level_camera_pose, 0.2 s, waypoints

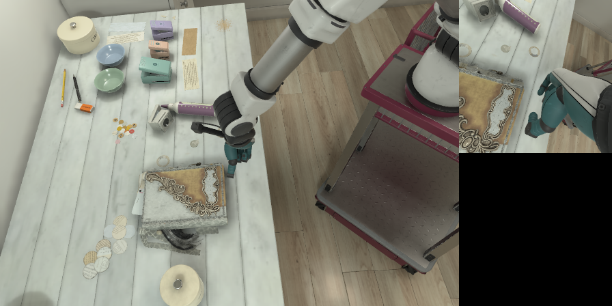R -41 739 380, -11 87 -49, 18 50 85, 26, tips 16 18 107, 16 75 107, 6 44 74, -10 40 66. Camera 1552, -6 86 50, 100 7 0
R490685345489587451518550585026t500500500i500500500m500500500r500500500

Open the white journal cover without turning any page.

R490684345i500500501r500500499
